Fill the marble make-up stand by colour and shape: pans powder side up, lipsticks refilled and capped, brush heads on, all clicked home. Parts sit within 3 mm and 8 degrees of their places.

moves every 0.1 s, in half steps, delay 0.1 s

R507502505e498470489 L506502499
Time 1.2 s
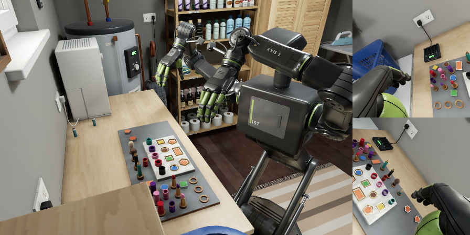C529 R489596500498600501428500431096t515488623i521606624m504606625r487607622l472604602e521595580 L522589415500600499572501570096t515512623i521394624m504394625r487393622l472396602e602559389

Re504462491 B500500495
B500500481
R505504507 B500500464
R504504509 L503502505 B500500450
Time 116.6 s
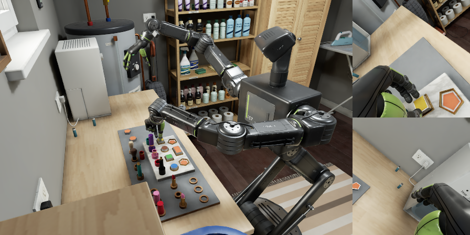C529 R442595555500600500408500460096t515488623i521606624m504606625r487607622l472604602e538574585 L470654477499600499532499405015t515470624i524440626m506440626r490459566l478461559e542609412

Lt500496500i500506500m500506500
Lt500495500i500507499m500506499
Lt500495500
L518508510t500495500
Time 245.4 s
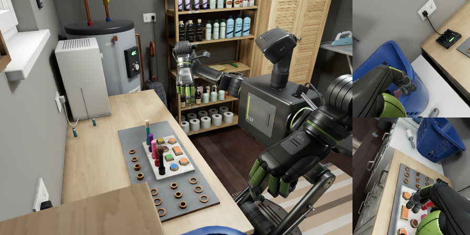C529 R507613488500600500505500400044t515517625i524577625m507577625r490540566l479539560e515603579 L542593336500600499597500524045t515484625i523423625m507423626r490460566l479461560e628593352

hold
hold
hold
hold
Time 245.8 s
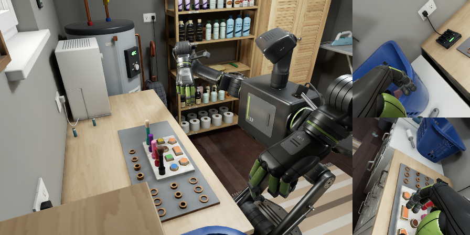C529 R507613488500600500505500400044t515517625i524577625m507577625r490540566l479539560e515603579 L542593336500600499597500524045t515484625i523423625m507423626r490460566l479461560e628593352

done
